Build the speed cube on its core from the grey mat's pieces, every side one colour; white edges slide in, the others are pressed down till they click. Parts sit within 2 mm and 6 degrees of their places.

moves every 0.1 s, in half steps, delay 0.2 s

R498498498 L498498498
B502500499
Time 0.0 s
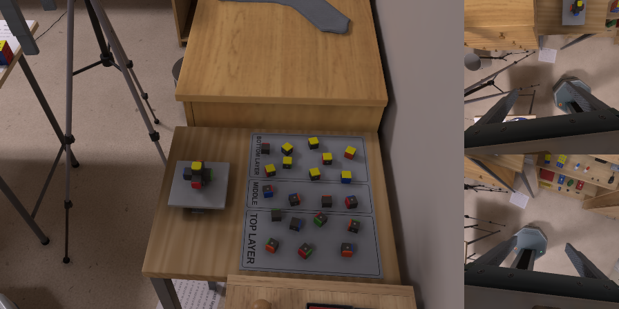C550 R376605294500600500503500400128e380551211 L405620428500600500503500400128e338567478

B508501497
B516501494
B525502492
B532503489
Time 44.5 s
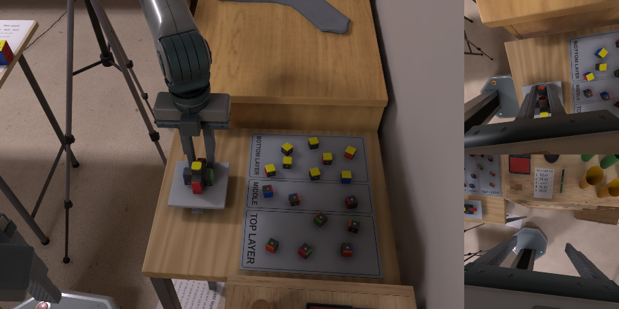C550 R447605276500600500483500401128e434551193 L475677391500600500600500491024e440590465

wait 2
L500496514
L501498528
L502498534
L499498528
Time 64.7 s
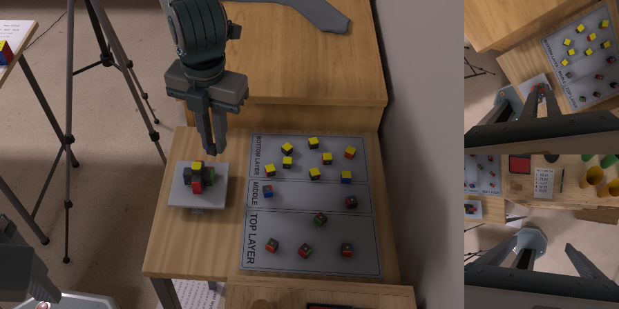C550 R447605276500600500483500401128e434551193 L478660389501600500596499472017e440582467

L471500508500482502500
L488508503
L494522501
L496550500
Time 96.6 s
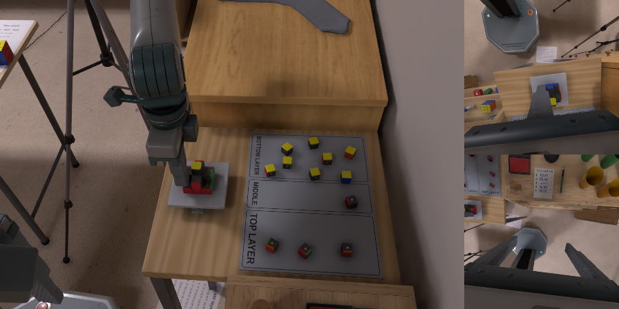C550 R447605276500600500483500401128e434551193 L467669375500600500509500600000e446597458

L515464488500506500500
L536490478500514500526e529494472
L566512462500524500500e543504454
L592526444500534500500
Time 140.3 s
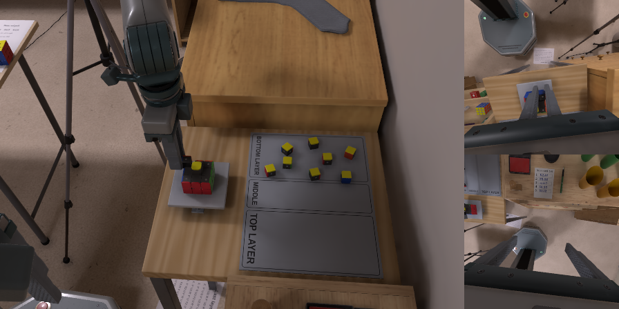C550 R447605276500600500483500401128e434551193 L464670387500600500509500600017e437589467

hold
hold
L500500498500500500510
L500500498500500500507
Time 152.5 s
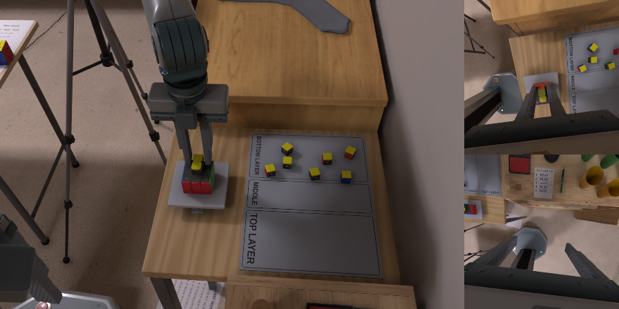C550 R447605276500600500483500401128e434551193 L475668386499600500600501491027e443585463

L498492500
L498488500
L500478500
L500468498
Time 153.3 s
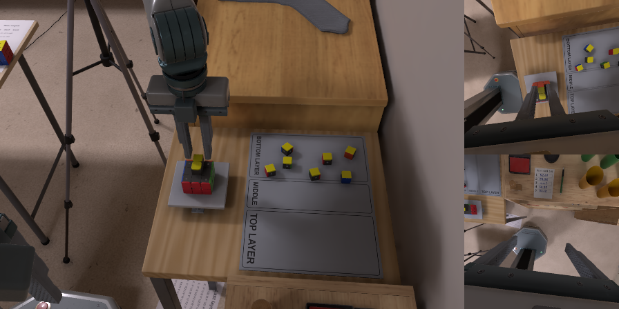C550 R447605276500600500483500401128e434551193 L476662386500600500600500491026e443583464

L636492493e554498449
L660506493e566500433
L674524491500498498500
L678540492
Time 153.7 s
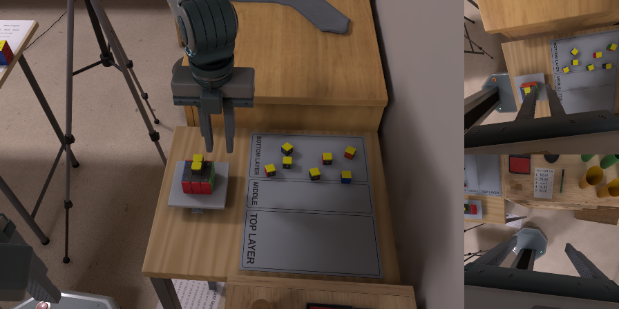C550 R447605276500600500483500401128e434551193 L489659386499600500600501492026e448582460

L680554492
L680560492
L668562494
L650560494502498496500
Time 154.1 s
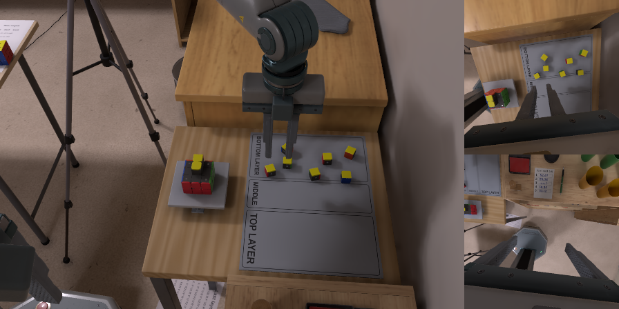C550 R447605276500600500483500401128e434551193 L517664385498600499600501493026e460584447

L614548496
L578536497
L544520499
hold
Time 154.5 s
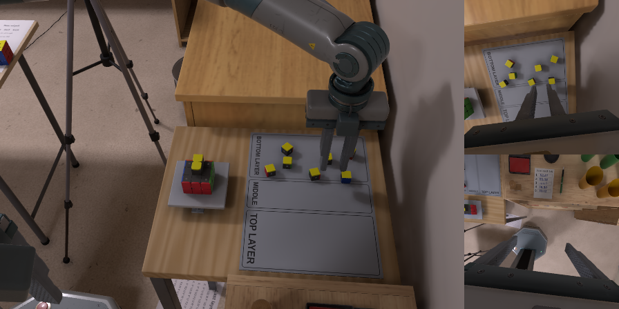C550 R447605276500600500483500401128e434551193 L543674384498600499600502493026e471590424

hold
hold
hold
hold
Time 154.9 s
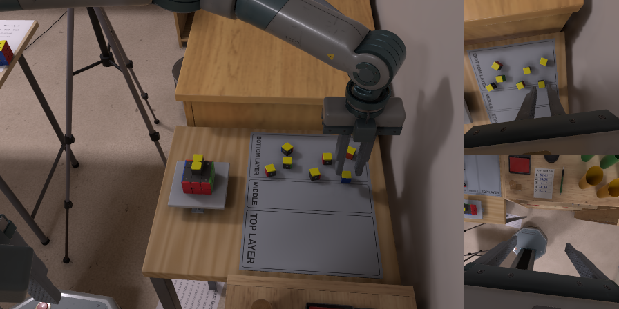C550 R447605276500600500483500401128e434551193 L547676384500600500600500493026e472591422

L498508500
L498518500
L498528500
L498530500
L498526500
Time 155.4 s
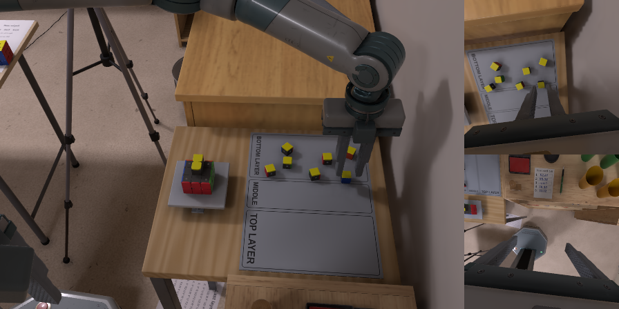C550 R447605276500600500483500401128e434551193 L547678384500600500600500493026e472592421

L496520498
L496512498
hold
hold
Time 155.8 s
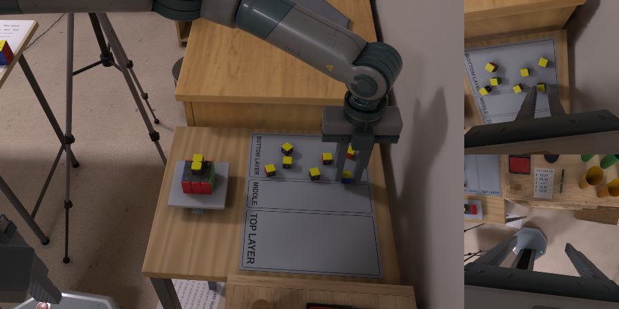C550 R447605276500600500483500401128e434551193 L547683384500600500600500493026e472594420

hold
L498498498500500500474
hold
hold
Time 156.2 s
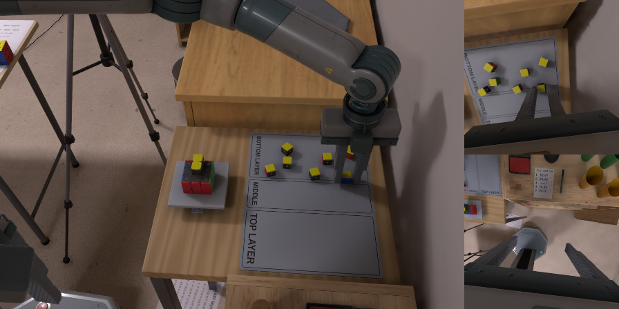C550 R447605276500600500483500401128e434551193 L547683384500600500600500493025e472595420

L498498500
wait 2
L484484500500506500500
L468464500500516500500
L437430500500534500500
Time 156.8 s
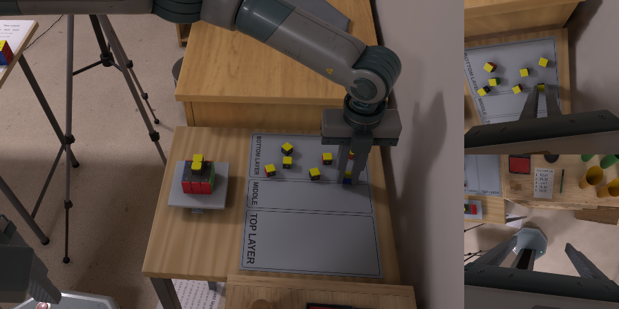C550 R447605276500600500483500401128e434551193 L547683384500600500600500493017e472595420

L407402497500552500500
L375388497500570500500
L352388496500582502500
L339414498500588504500
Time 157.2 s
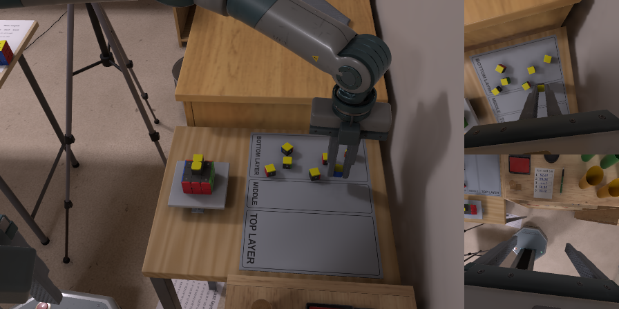C550 R447605276500600500483500401128e434551193 L540675383501600500598499479017e469590429

L332442496500592504500e446464585
L330468497500594504500
L330484495500594504500
L330494495500594504500
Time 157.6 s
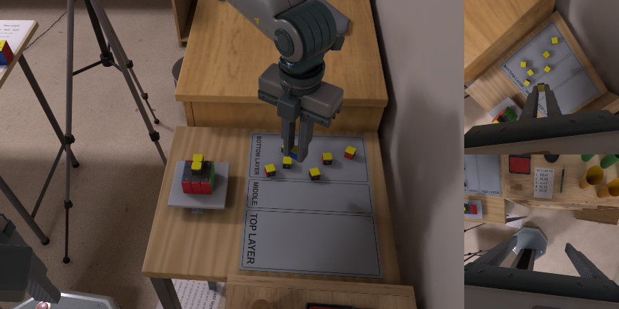C550 R446605276500600500483500401128e434551193 L517661383501600500579499438017e460582446

L332498494500594504500
L338500496500592502500
L348498496500584502500
L375498497500570502500e473498525
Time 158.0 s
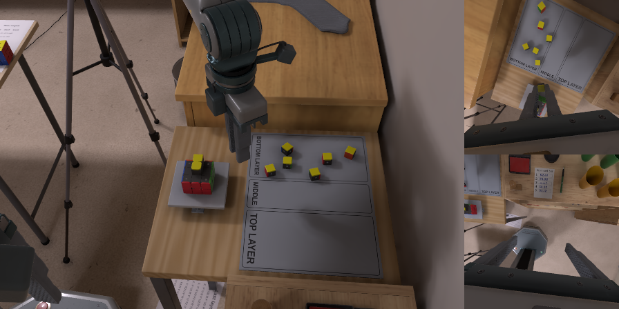C550 R447605276500600500483500401128e434551193 L492659382501600500539500408017e452580456

L405498495500554502500e484496516
L439500497500534502500
hold
hold
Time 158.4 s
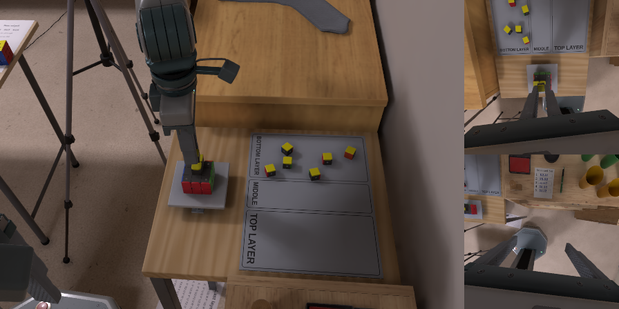C550 R446605276500600500483500401128e434551193 L471659381501600500499500400017e446580462

L494498499500502502500
L496502498
L496510498
L498522498
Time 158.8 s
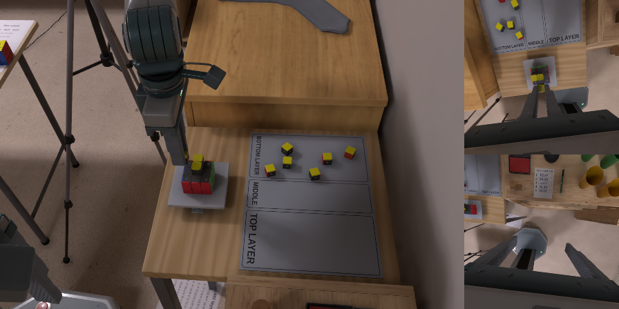C550 R447605276500600500483500401128e434551193 L467659381500600500492500400017e446580462

L498528500
L498524500
hold
hold
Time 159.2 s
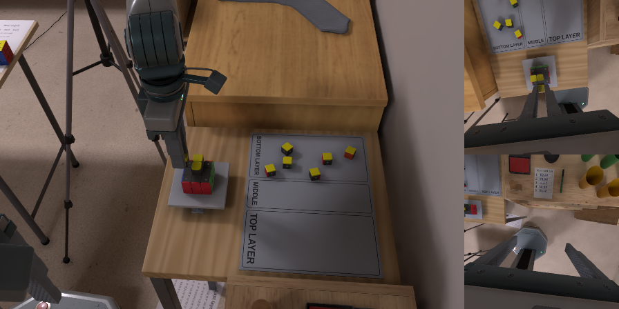C550 R447605276500600500483500401128e434551193 L467662381499600500491500400017e446581462

hold
L498498498
hold
hold
L500502498
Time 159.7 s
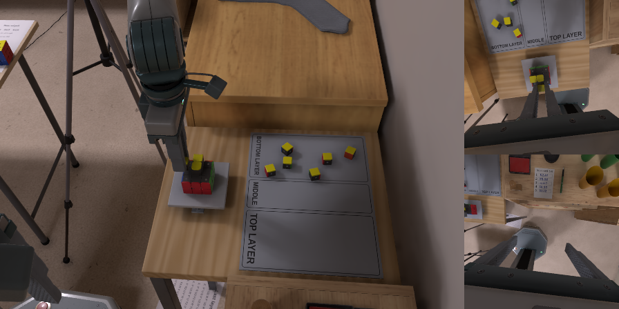C550 R447605276500600500483500401128e434551193 L467664381500600500491500400017e446582462

L502506498
L504510498
L504510498
L502508498
L502508498
L500508498
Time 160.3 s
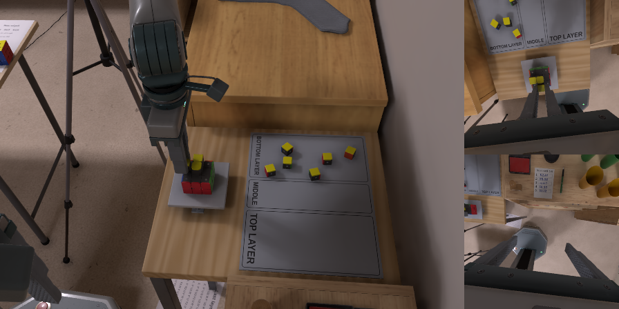C550 R447605276500600500483500401128e434551193 L468666381500600500491500400017e446583461

L498510500
L498512500
L498512500
L498514500
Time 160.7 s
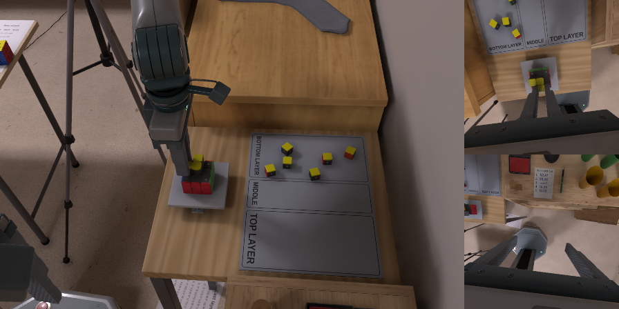C550 R447605276500600500483500401128e434551193 L469667381500600500491500400017e446584461

hold
hold
L498504498
L498500498500500500510
L498498498500500500509
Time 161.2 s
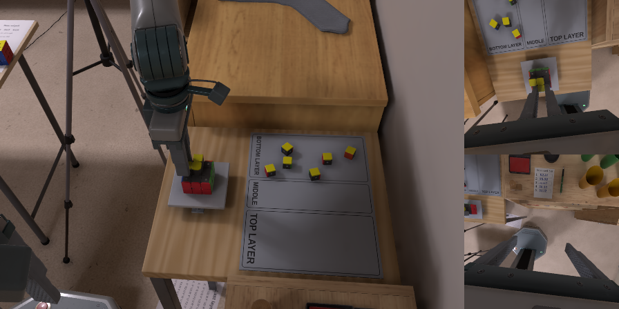C550 R446605276500600500484500401128e434551193 L469667381500600500491500400017e446584461

hold
hold
L496494500500500500497
L496492500
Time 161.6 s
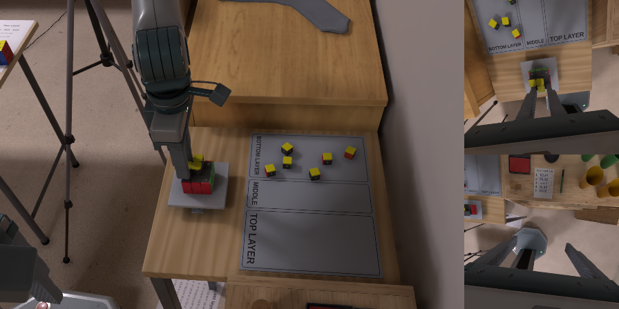C550 R447605276500600500483500401128e434551193 L469667381500600500491500400026e446584461

L498488500
L498480498
L500472498
L510468501
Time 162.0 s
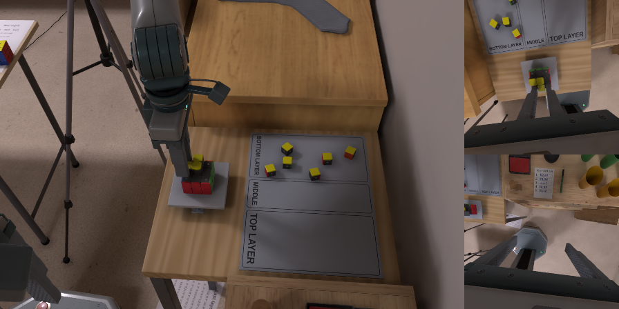C550 R447605276500600500483500401128e434551193 L468667381500600500491500400023e446584461

L527470507
L560480515500502500500
L591492523e511486493
L625510531e520490483
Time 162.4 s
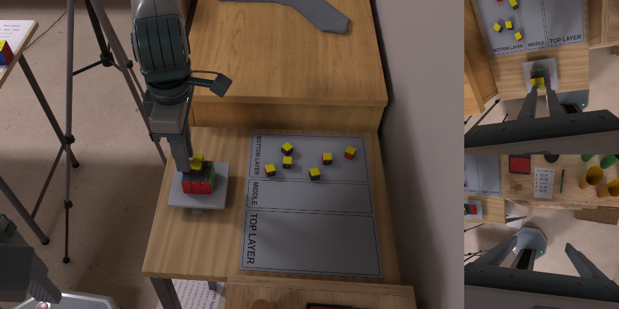C550 R447605276500600500483500401128e434551193 L470662381500600500491500400023e446582462

L647526536500504498500
L660542541
L664554542500504498500
L654558542
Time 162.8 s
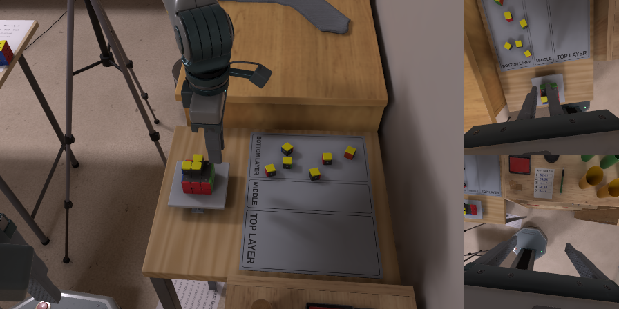C550 R447605276500600500483500401128e434551193 L487663386499600500490500400023e449580460

L640558537
L606548529502502496500
L575536519
L542520511502502496500
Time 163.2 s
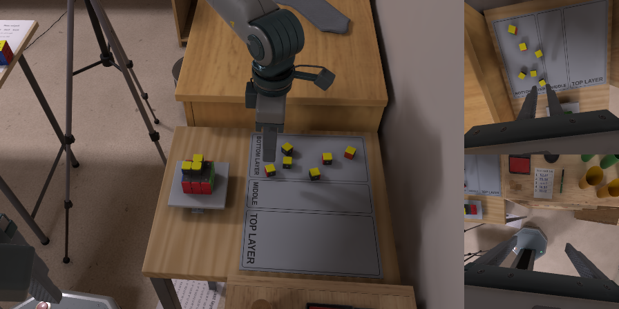C550 R447605276500600500483500401128e434551193 L512672392498600499488499401023e455584452

hold
hold
hold
hold
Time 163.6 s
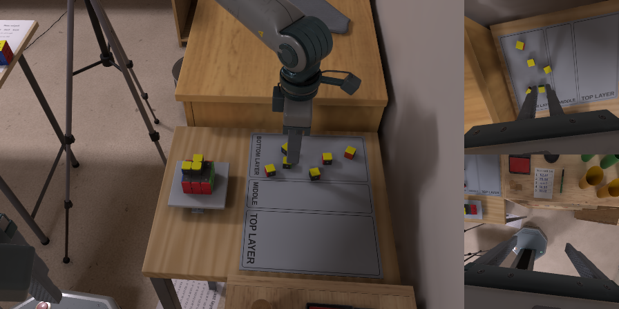C550 R447605276500600500483500401128e434551193 L522676395500600500488500401023e458587448

L498508498
L498518498
L498526498
L498530498
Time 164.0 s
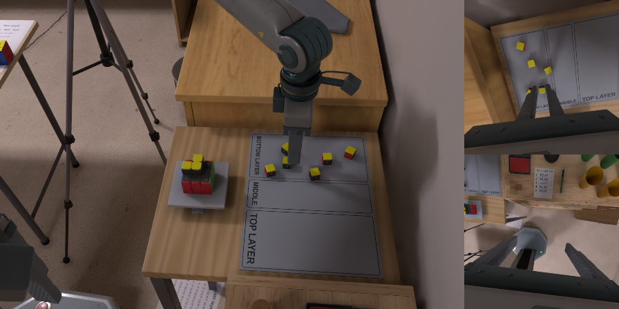C550 R447605276500600500483500401128e434551193 L522678395500600500487500401023e458587447

L498526498
L498520498
L496512498
hold
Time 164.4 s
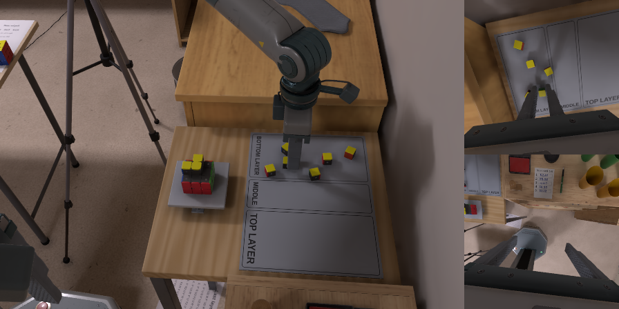C550 R447605276500600500483500401128e434551193 L522682395500600500487500401023e458589447

hold
hold
L498498500500500500477
hold
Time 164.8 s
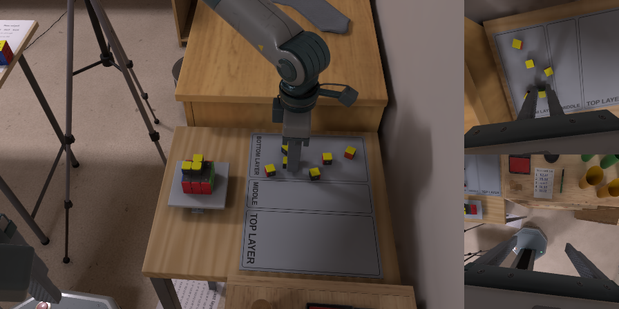C550 R447605276500600500483500401128e434551193 L522683395500600500487500401023e458590446

hold
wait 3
L498490498
L498478498
L491458495
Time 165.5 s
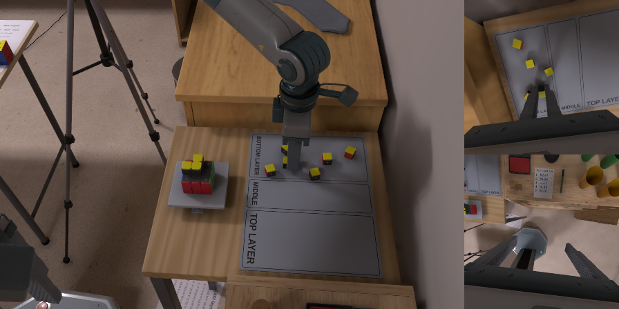C550 R447605276500600500483500401128e434551193 L522683395500600500487500401017e458590446

L479440491
L449428480
L418420470500498500500e482458532
L380426454500496502500e474466537
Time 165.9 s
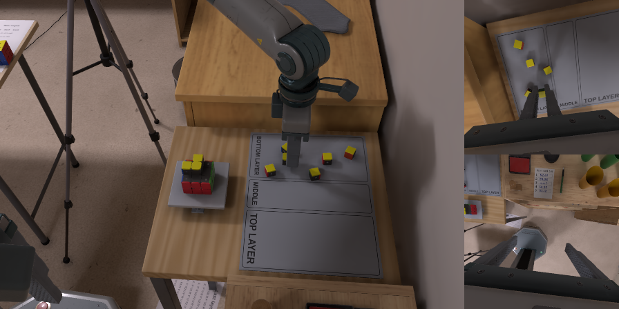C550 R447605276500600500483500401128e434551193 L521679394500600500487500401017e458588448

L352434443e472470538
L344454440500496502500
L352470445500496502500
L382486456
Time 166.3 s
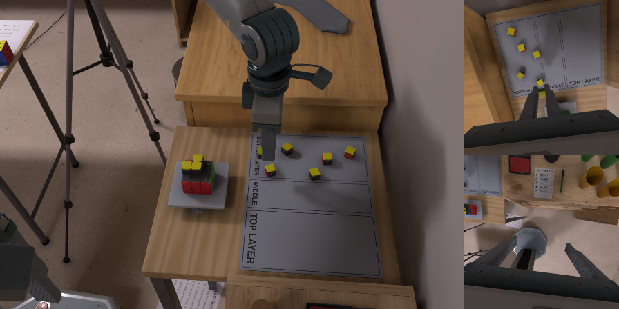C550 R447605276500600500483500401128e434551193 L506667388501600500489500401017e454582454

L414496470
L449500482
L475500491498498502500
L489498495
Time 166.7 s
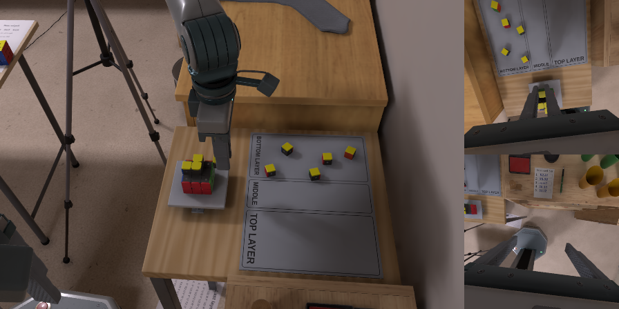C550 R447605276500600500483500401128e434551193 L486664381501600500490500400017e451581457

hold
hold
hold
L494502499
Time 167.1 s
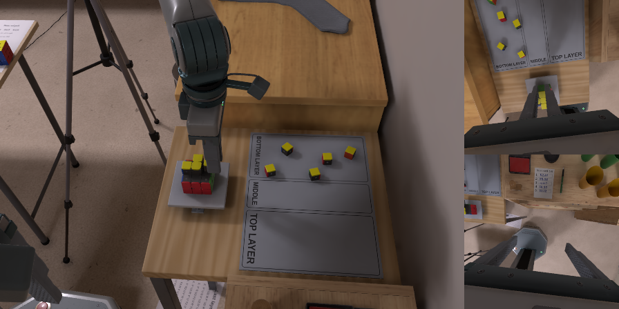C550 R447605276500600500483500401128e434551193 L483664380500600500491500400017e451582457

L492508499
L490510499
L492510499
L494508499
L494508501
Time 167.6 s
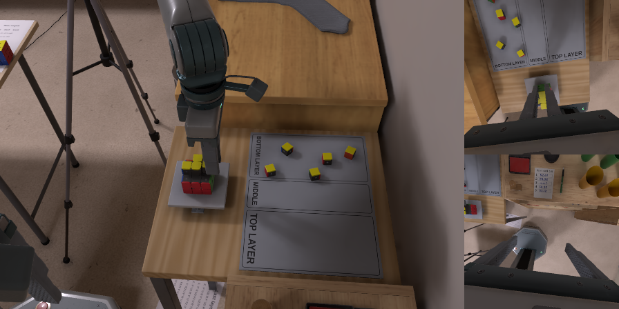C550 R447605276500600500483500401128e434551193 L482665380500600500491500400017e451582457

L496510500
L496510500
L498510498
L498512498
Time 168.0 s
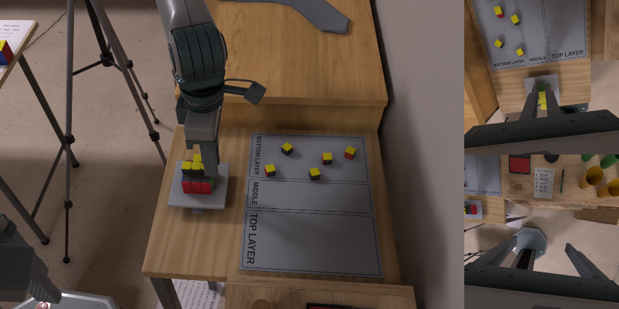C550 R447605276500600500483500401128e434551193 L482667380500600500491500400017e450583457

L498512498
hold
L498512498
hold
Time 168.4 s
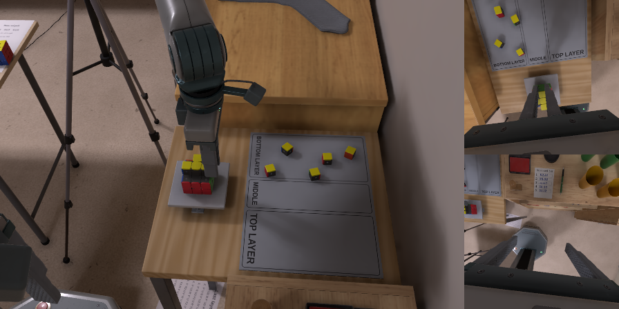C550 R446605276500600500483500401128e434551193 L482667380500600500491500400017e450584457

hold
L498504498
L498500498500500500510
L498498498500500500509
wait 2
L496494498500500498500
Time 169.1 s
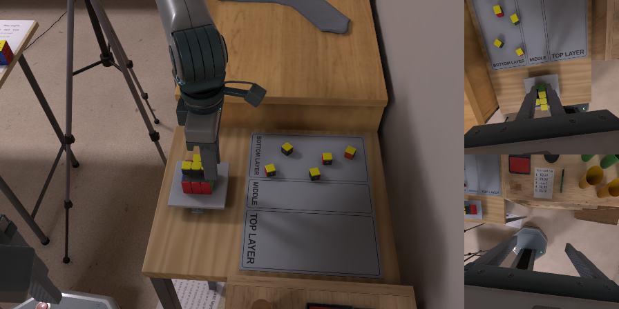C550 R447605276500600500483500401128e434551193 L482668380499600500491500400026e451584457

L498492498
L498488498
L500478500
L500472500
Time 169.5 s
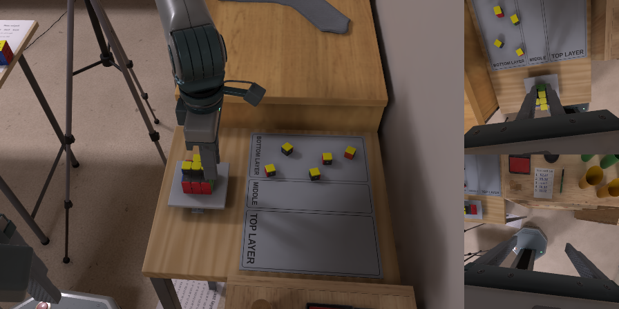C550 R447605276500600500483500401128e434551193 L482667380500600500491500400026e450584457

L511468505
L527470509500498500500
L563480519
L598492528500496500500e518486484
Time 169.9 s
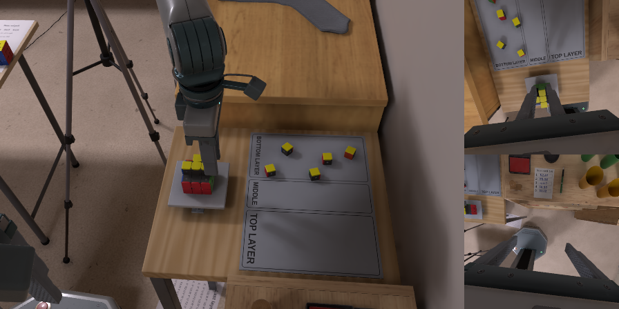C550 R447605276500600500483500401128e434551193 L482663380500600500491500400026e450582457

L634510538500494500500
L657526545500494500500
L669542550500492498500
L674554553502492498500
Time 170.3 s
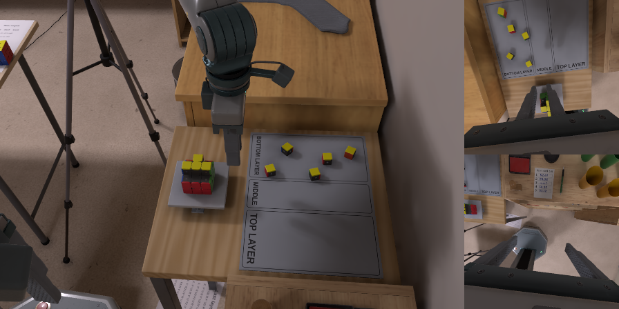C550 R447605276500600500483500401128e434551193 L495662384499600500493500400026e452580456

L663560551
L647558547502494498500
L613548537
L578534525502496496500
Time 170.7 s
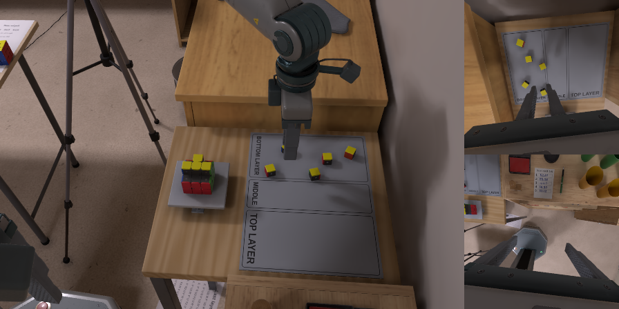C550 R447605276500600500483500401128e434551193 L525671393498600500497500400026e462585443

L542520513
hold
L506502501
hold
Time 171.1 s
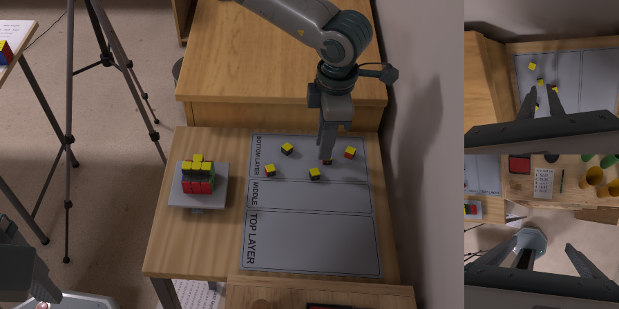C550 R447605276500600500483500401128e434551193 L537676397499600500499500400026e465587437

hold
hold
L498508498
L496518498
L496526498
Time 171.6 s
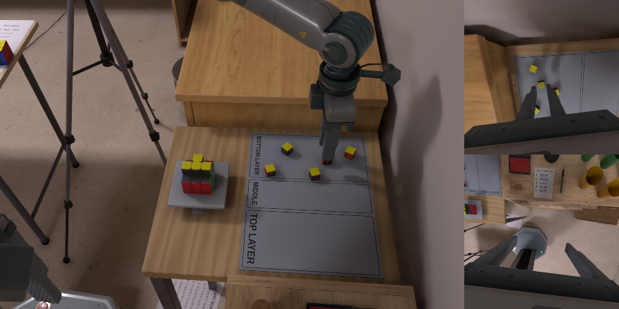C550 R447605276500600500483500401128e434551193 L538677397500600500499500400026e465588437

L496528500
L498526500
L498520500
L498512498
